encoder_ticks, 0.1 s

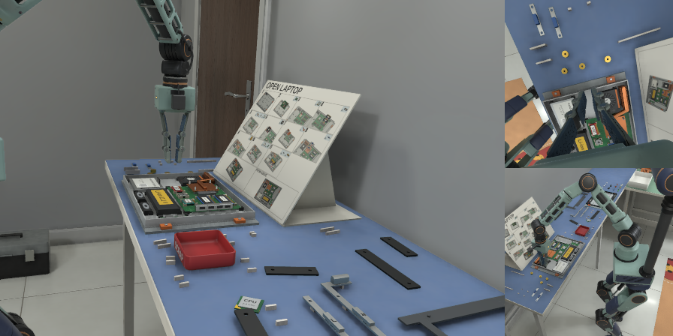R joints 26 43 41 101 -36 49 -41, 535 36 68, 1 1 -100, 95 -31 0, 15. Torso joints 363. Base. Camera -89 -987 329, 65 73 -23, 76 -65 7
2343,2542,2510,3194,1643,2608,1583,15,363,0,0,2048

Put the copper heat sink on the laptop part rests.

2405,2543,2508,3190,1643,2611,1518,15,363,0,0,2048
